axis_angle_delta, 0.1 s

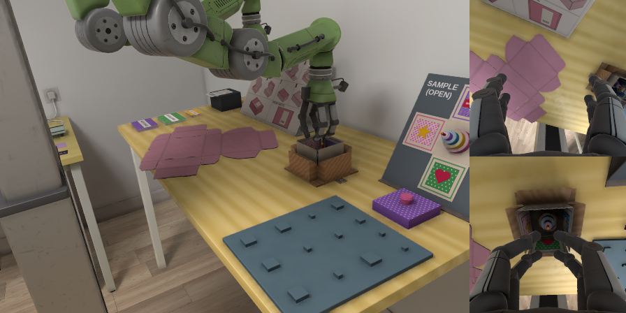R 570 -38 115, -8 0 -100, -4 -100 0, 20, tips 19 -18 146, 18 17 146, -18 18 146, -18 -18 146. L 575 273 249, 0 0 -100, 31 -95 0, 126, tips 18 74 147, 18 -74 147, -18 -74 147, -18 74 147. Base. Camera -49 -779 476, 40 83 -39, 87 -48 -10

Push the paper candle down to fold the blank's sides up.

right position: 0.0 0.0 0.0; rotation: 0.04 -0.10 -0.99 0.2; gripper: 2.3; thumb: 0.0 -0.1 0.0; index: 0.0 0.2 0.0; middle: 0.0 0.2 0.0; ring: 0.0 -0.2 0.0
left position: 0.0 0.0 0.0
base: 0.0 0.0 0.0
